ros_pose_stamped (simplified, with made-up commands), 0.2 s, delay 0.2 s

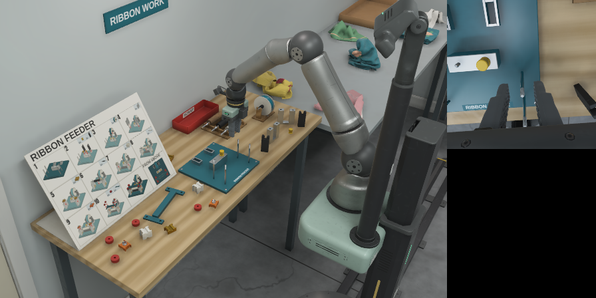R 545 -52 131, 0 0 -100, 1 -100 0, 28. Base. Camera -328 1265 1174, 47 -67 -58, -81 -58 1
pose: {position: {x: 0.5448, y: -0.0519, z: 0.1305}, orientation: {x: -1.000, y: -0.007, z: -0.002, w: 0.000}}
gripper: {position: 0.0284}
base: {forward: 0.0000, left: 0.0000, turn_left: 0.000}

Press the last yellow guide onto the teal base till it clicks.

pose: {position: {x: 0.5109, y: -0.1667, z: 0.1305}, orientation: {x: -1.000, y: -0.007, z: 0.001, w: -0.002}}
gripper: {position: 0.0314}
